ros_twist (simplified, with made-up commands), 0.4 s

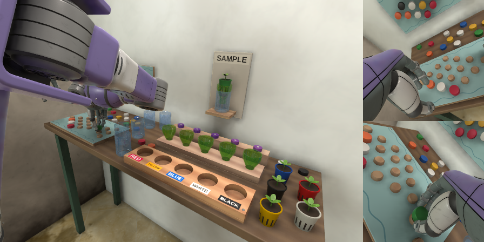R 460 131 848, 0 0 -100, 97 26 0, 23, tips 15 28 124, 23 66 125, 6 66 125, -10 42 57. L 414 331 967, 0 0 -100, -100 1 0, 33, tips 15 -23 124, 24 -70 125, 6 -71 126, -10 -41 65. Base. Camera -156 -465 1189, 89 29 -36, 32 -95 4

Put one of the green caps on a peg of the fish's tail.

right_twist: {linear: {x: -0.002, y: 0.001, z: -0.038}, angular: {x: 0.00, y: 0.00, z: 0.00}}
right_gripper: {position: 0.026}
right_thumb: {thumb_x: -0.002, thumb_y: -0.033, thumb_z: 0.007}
right_index: {index_x: 0.003, index_y: 0.016, index_z: 0.003}
right_middle: {middle_x: 0.000, middle_y: 0.015, middle_z: 0.005}
right_ring: {ring_x: 0.000, ring_y: 0.000, ring_z: 0.003}
left_twist: {linear: {x: 0.000, y: 0.000, z: 0.000}, angular: {x: 0.00, y: 0.00, z: 0.00}}
left_gripper: {position: 0.033}
left_thumb: {thumb_x: 0.000, thumb_y: 0.000, thumb_z: 0.000}
left_index: {index_x: 0.000, index_y: 0.000, index_z: 0.000}
left_middle: {middle_x: 0.000, middle_y: 0.000, middle_z: 0.000}
left_ring: {ring_x: 0.000, ring_y: 0.000, ring_z: 0.000}
cmd_vel: {linear: {x: 0.000, y: 0.000}, angular: {z: 0.000}}
